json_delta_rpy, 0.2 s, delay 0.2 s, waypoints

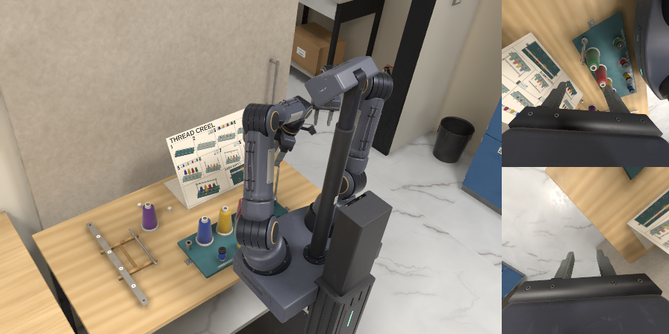R 388 -411 281, 0 0 -100, 64 77 0, 43. L 332 -112 275, 16 24 -96, -83 55 0, 74. Base. Camera -703 925 1436, 57 -51 -64, -62 -78 7

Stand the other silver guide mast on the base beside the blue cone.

{"right": {"position": {"x": 0.1, "y": -0.3, "z": 0.0}, "rotation": {"roll": 0.3, "pitch": 0.2, "yaw": 0.0}}, "left": {"position": {"x": 41.4, "y": 94.6, "z": 1.0}, "rotation": {"roll": 0.1, "pitch": 0.3, "yaw": 0.1}, "grip": 0.78}, "base": {"forward": 0.1, "left": 0.0, "turn_left": 0.0}}
